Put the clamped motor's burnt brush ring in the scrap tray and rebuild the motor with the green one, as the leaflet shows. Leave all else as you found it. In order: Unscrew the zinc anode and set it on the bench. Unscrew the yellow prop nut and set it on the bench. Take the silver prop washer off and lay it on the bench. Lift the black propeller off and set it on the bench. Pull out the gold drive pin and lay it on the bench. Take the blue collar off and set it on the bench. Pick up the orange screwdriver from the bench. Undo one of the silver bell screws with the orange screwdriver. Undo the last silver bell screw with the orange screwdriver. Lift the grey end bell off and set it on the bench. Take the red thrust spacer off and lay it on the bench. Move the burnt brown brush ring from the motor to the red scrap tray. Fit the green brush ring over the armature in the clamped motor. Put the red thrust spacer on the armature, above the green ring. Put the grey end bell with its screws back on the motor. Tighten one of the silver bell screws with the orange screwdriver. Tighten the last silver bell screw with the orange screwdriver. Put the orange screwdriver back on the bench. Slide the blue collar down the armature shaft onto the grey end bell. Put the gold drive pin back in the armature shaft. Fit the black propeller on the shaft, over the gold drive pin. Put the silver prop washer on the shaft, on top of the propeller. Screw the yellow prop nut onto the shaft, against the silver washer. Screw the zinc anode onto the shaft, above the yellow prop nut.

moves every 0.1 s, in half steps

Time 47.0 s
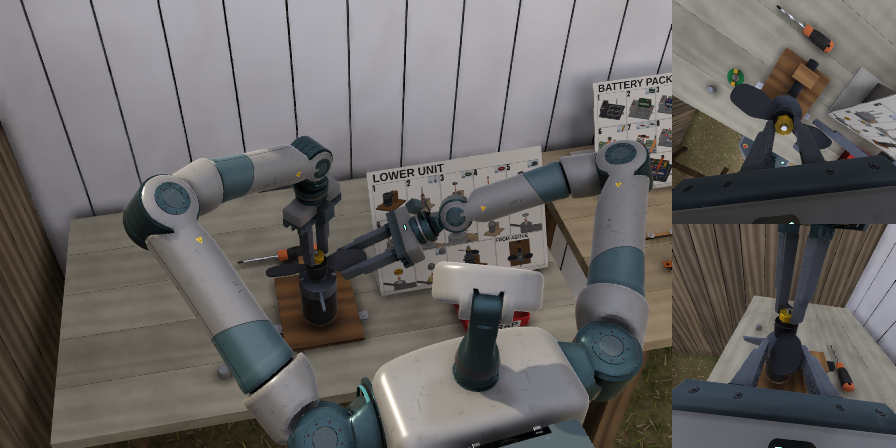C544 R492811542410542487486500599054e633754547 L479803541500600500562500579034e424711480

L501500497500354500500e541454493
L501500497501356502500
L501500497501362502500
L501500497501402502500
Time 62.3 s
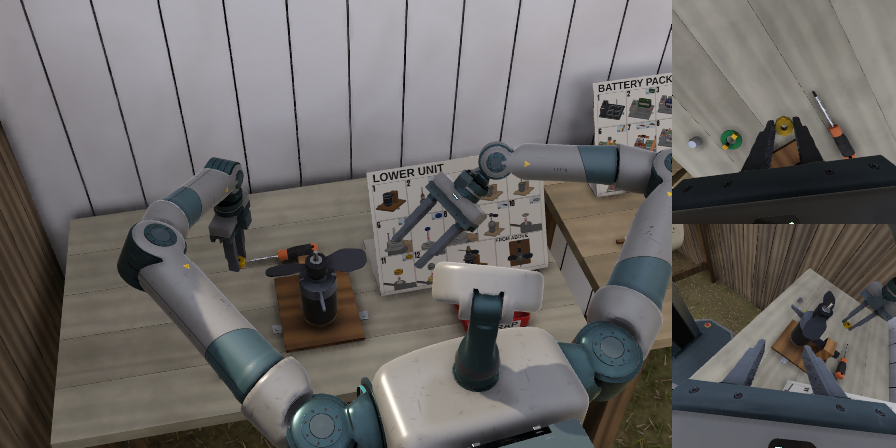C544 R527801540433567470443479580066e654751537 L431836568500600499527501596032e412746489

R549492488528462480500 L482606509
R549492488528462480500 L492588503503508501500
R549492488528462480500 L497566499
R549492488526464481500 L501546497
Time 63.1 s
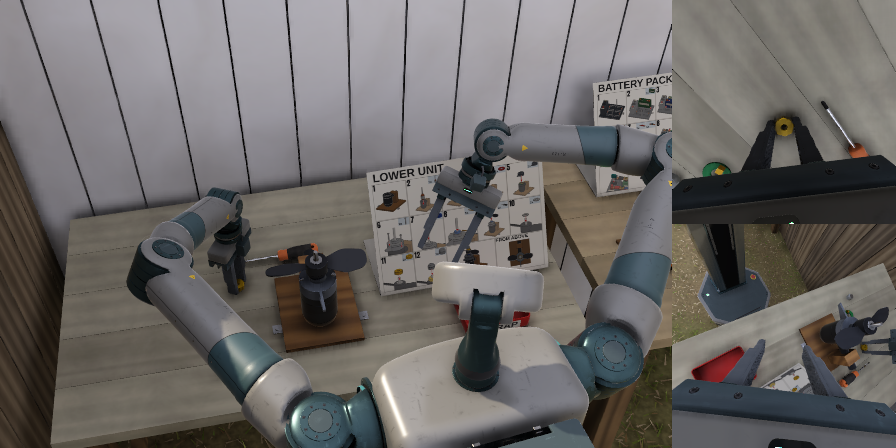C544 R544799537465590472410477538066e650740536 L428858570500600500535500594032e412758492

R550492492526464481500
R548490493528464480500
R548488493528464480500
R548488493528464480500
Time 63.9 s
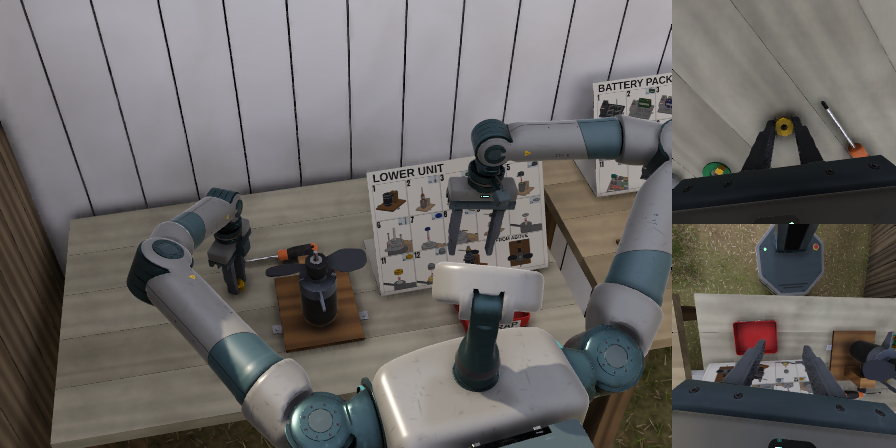C544 R560796536494600493400493493066e649730533 L428858570500600500535500594032e412758492

R529492498516476488500
hold
hold
R501498497502500499500
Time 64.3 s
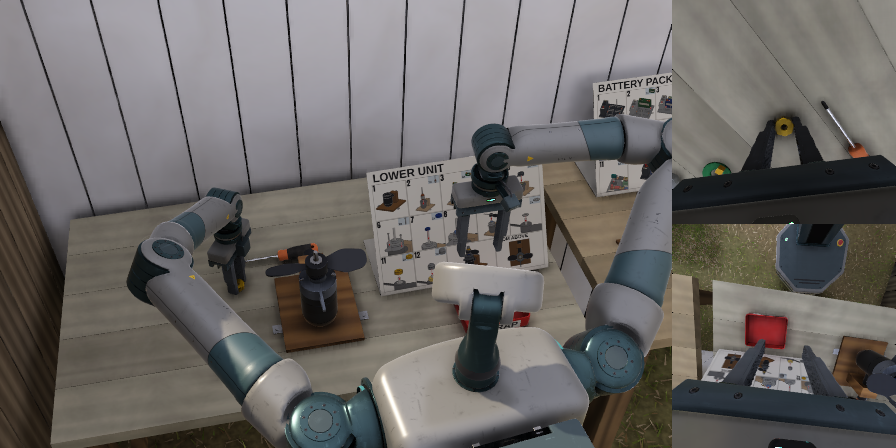C544 R564795536500600500402500482066e649729532 L428858570500600500535500594032e412758492

hold
hold
hold
L501502497500500500512
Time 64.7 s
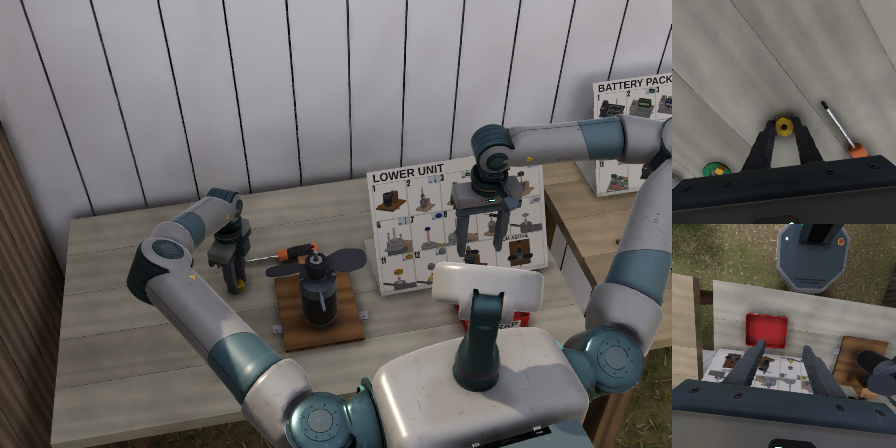C544 R564795535500600500402500482066e649728532 L428858570500600500535500594032e412758492

hold
hold
L502496499
L502484499
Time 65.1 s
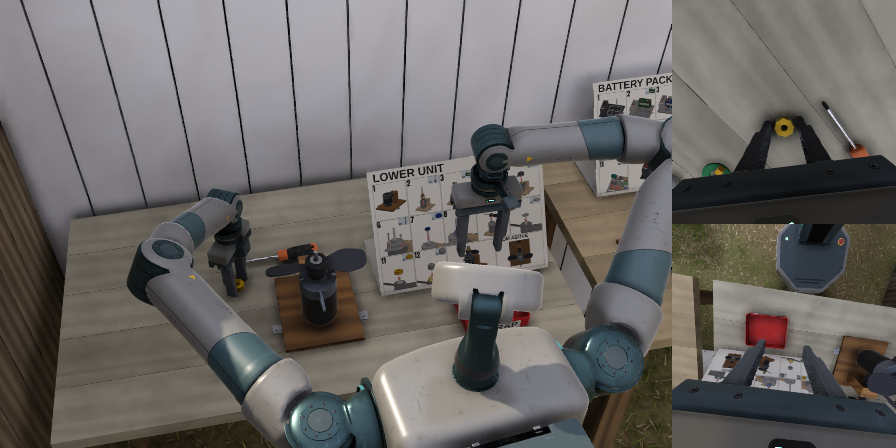C544 R564795536500600500402500482066e649728532 L428859570500600500535500594044e412759492

L502466499
L505436497500504500500
L511408491500510500500
L519386485500518500497
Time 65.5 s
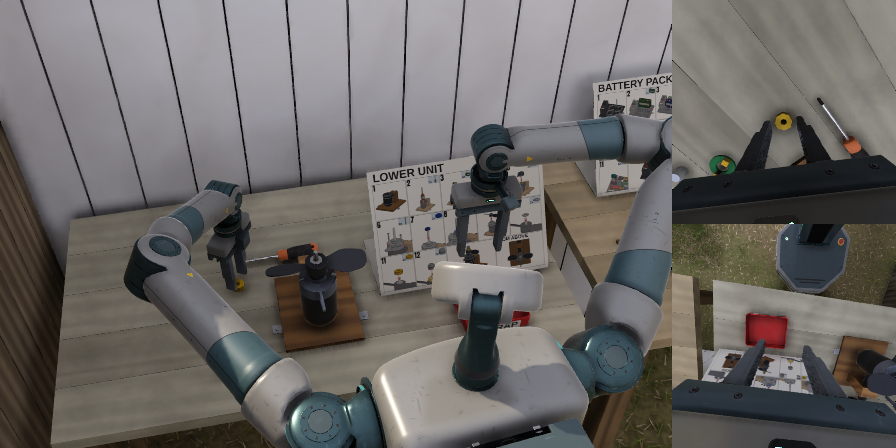C544 R564795536500600500402500482066e649728532 L429851570500600500537500593044e411754490

L528374480500526500500e500428481
L534372478500530500500
L538370478500534500500
L539372475498534501500
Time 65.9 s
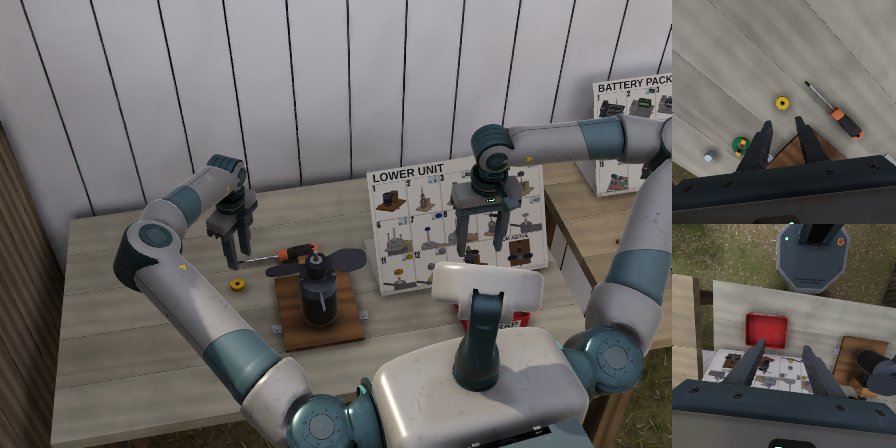C544 R564795535500600500402500482066e649728532 L434830567500600501552499586041e411742486

L537370476497534499500
L539372475497534499497
L542372473499534498500
L552382467500536500500
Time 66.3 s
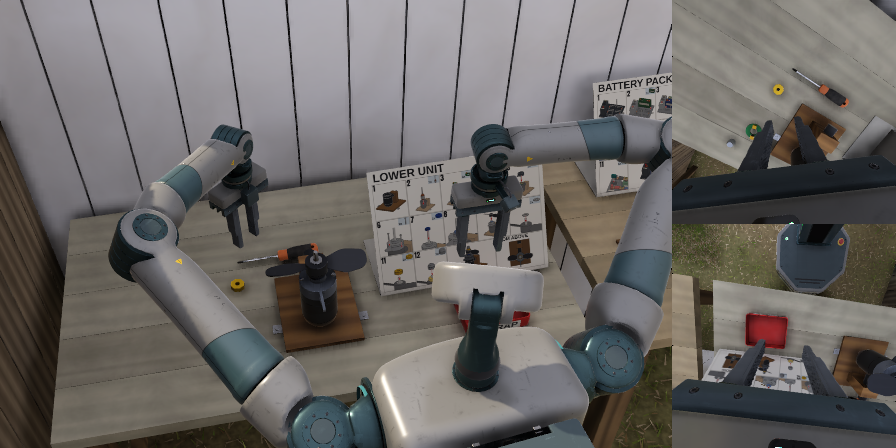C544 R564795535500600500402500482066e649728532 L440809563500600500568500574038e412731482

L567394457500538500500
L585420448498538501500e520450490
L602448440498538501500e520458494
L611472436498536501500e522468500
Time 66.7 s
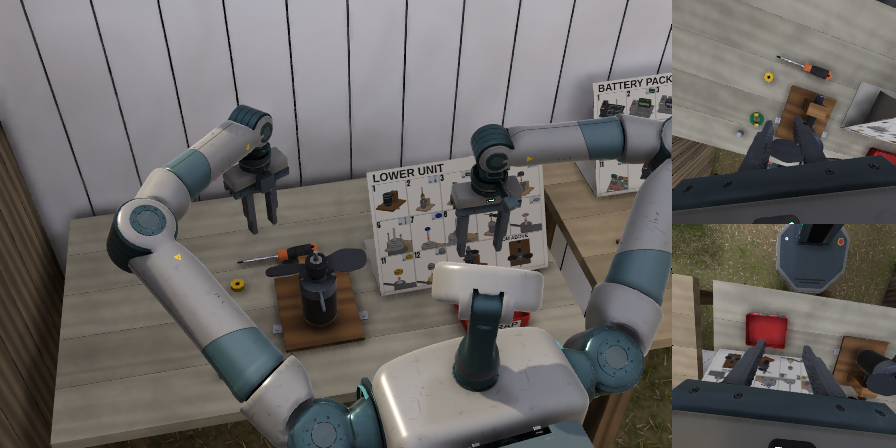C544 R564795535500600500402500482066e649728532 L453794555499600501582500557038e414722479

L616488433499534498500e522476505
L613500432499534498500
L611508432499532498500
L590528445499526498500
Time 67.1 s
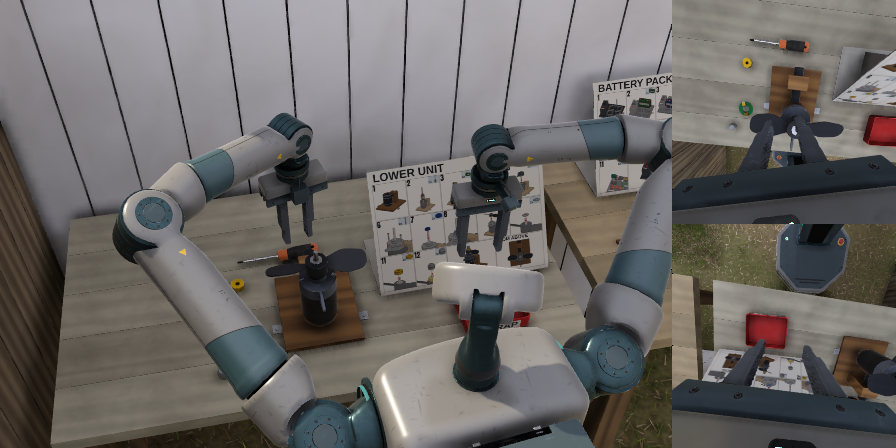C544 R564795535500600500402500482066e649728532 L472793545499600501592500540038e417718479

L556554464
L525570484499506498500
L506566494
L501546497
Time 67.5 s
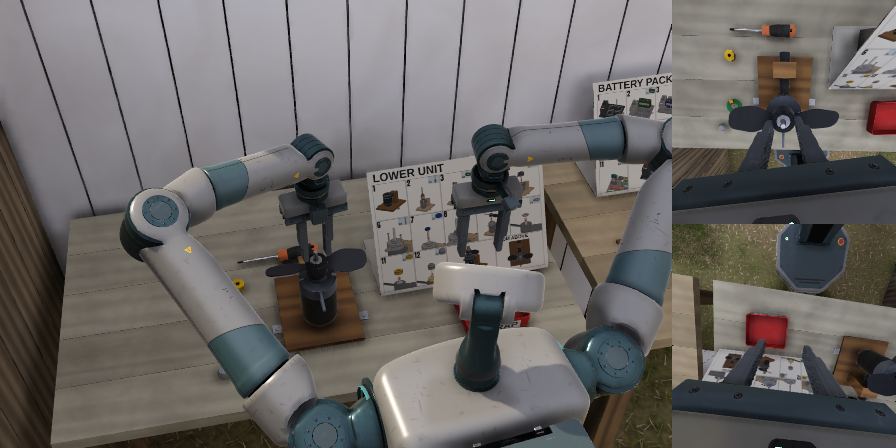C544 R564795535500600500402500482066e648728532 L479801541499600500594501534038e418721483

hold
hold
hold
L499502498500500500462
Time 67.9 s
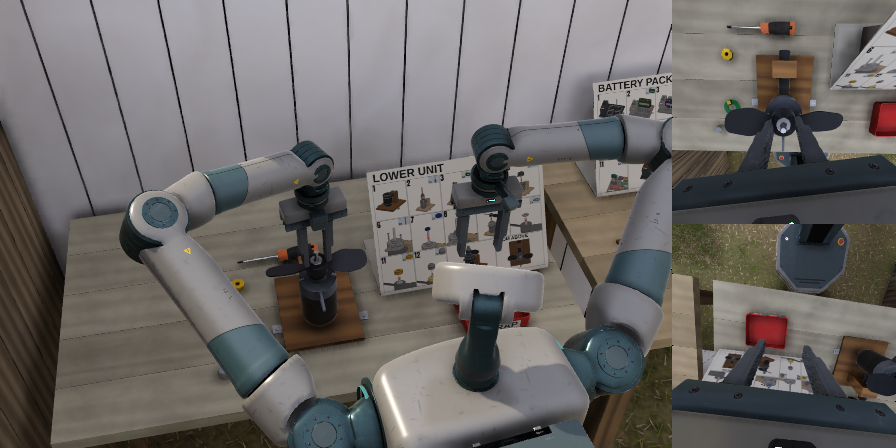C544 R564795535500600500402500482066e649728532 L479805540500600500594500534038e418723483

L499502498
hold
hold
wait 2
L499478498
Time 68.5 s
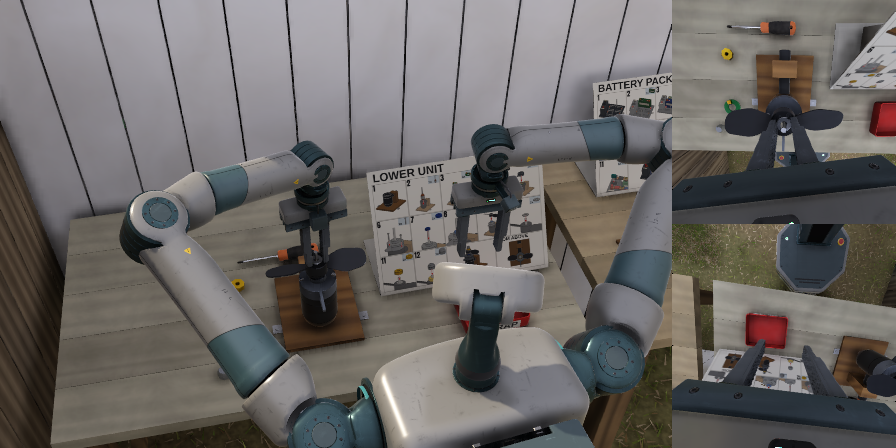C544 R564795535500600500402500482066e648728532 L479805540500600500594500534024e418723483

L499454498
L496426493500502500500
L488418481500504500500e497466473
L465436453500514500500e471476452
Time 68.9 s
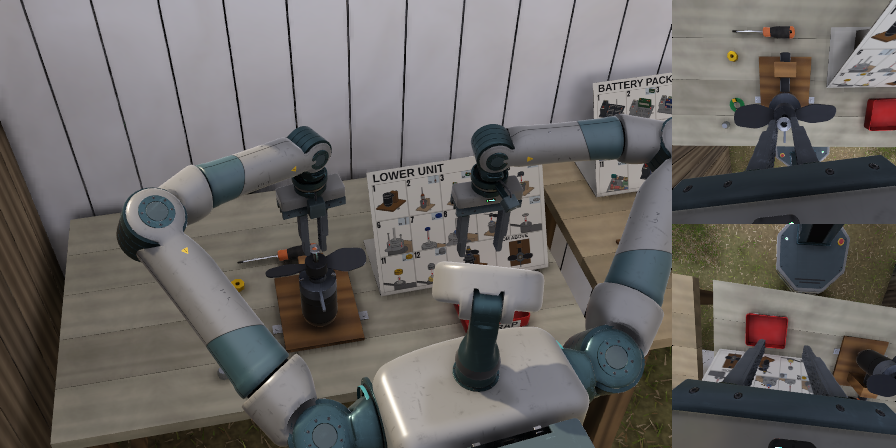C544 R564795536500600500402500482066e649728532 L479796540500600500595500533024e418719481

L438464426500524500500e440494429
L418488401500532500500
L407500391498536501500
L407512388498538501500
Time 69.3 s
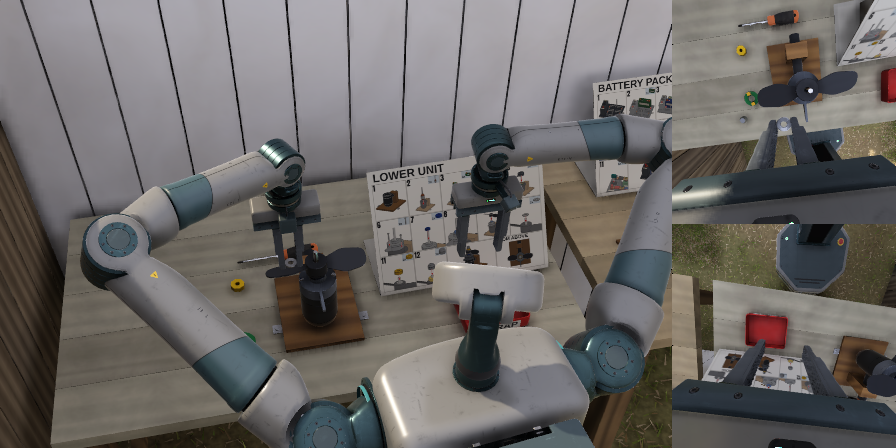C544 R564795535500600500402500482066e649728532 L467792526500600501598500517024e406719466

L413530394498540501500
L422558405497542499500
L434584419497542499500e436570427
L447610436498542501500
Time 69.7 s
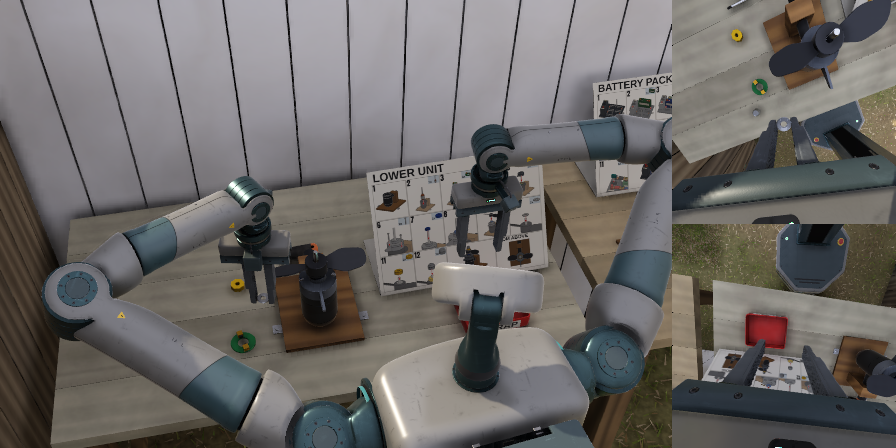C544 R564795535500600500402500482066e649728532 L453800510500600500600500494024e392730451

L459622450498540501500
L469630458500538500500
L471632462500536500500e470576476
L471634462500536500500e473574477
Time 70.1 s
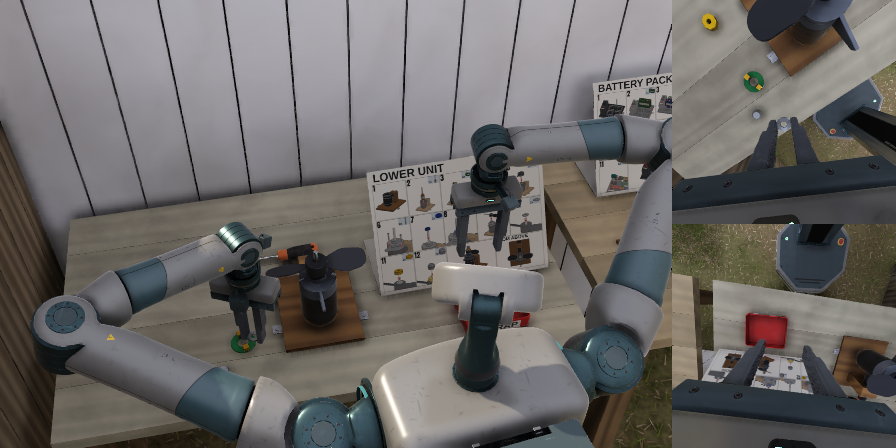C544 R563795535500600500402500482066e649728532 L446824502500600500595500469024e386743445

L471632462501536502500e479568478
L473628465500534500500e480570480
L479624471503528501500e488564489
L487610480502518499500e492552498
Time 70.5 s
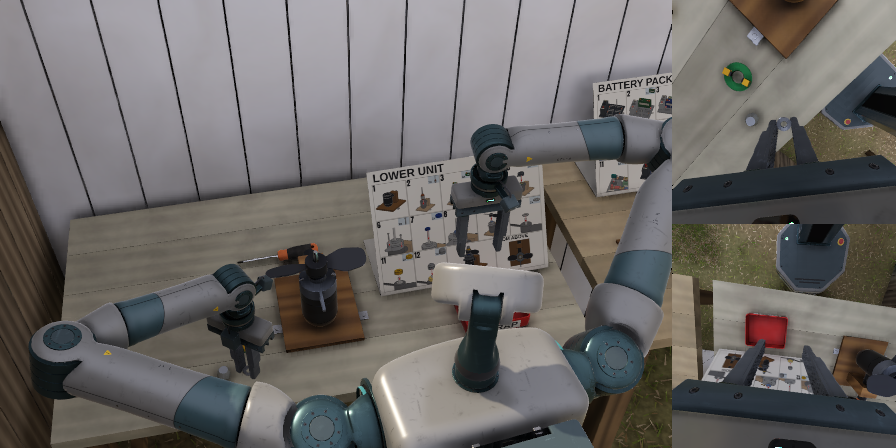C544 R563795535500600500402500482066e649728532 L442846496500600500588500452024e382754441

R502500499 L492596488
L500570496
L502550499
L502528499
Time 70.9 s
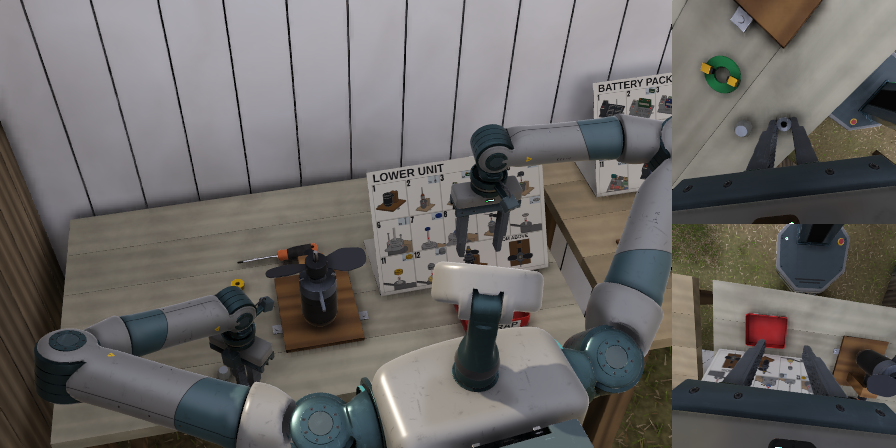C544 R563795536500600500402500482066e648728533 L441858496500600500586500450024e382760443

hold
L501502497
hold
hold
L501502497500500500513
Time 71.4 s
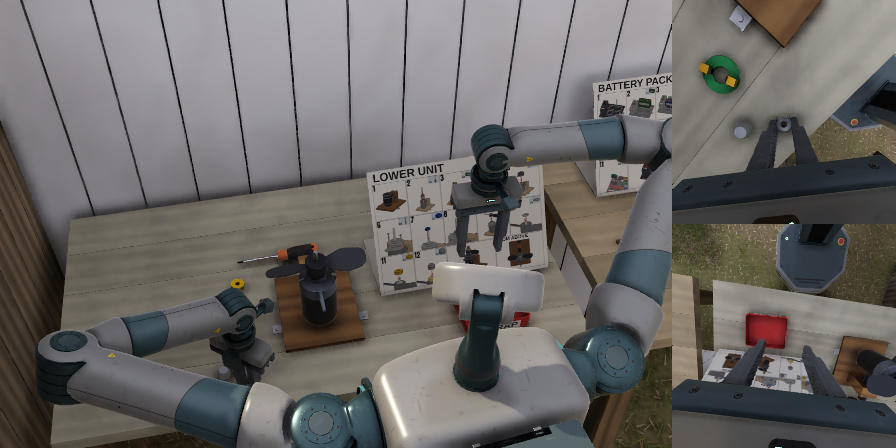C544 R564795535500600500402500482066e648728533 L441859496500600500586500450024e382761443

hold
hold
hold
L501490497
L502470499
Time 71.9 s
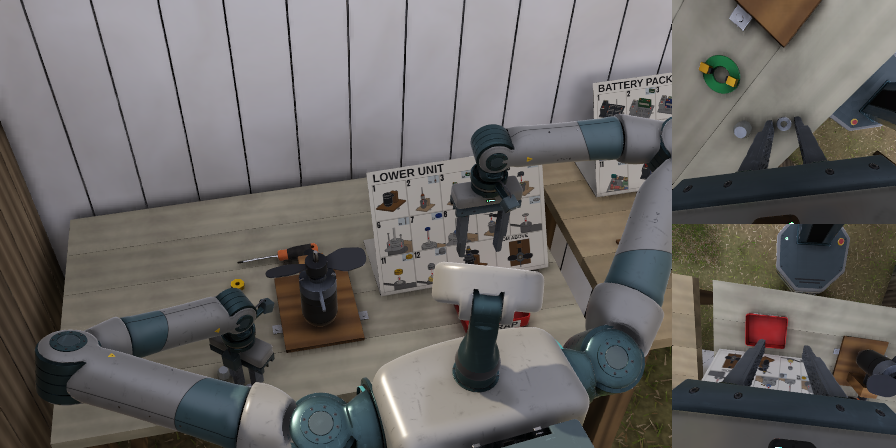C544 R564795535500600500402500482066e648728533 L441859496500600500586500450037e382761443

L504436502500504500503
L511404510501510502500
L518380517501518502505e514440510
L525370524498524501500e518428521
